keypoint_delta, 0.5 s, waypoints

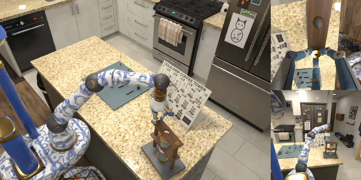R 113 874 724, 0 100 0, -100 0 -8, 21, tips 0 -19 147, 17 9 147, -16 9 146. Base. Camera 1163, 0 68 73, 100 0 0

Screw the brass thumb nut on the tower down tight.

R500499499513501502487501500t500493500i505503500m494504500 B500500500
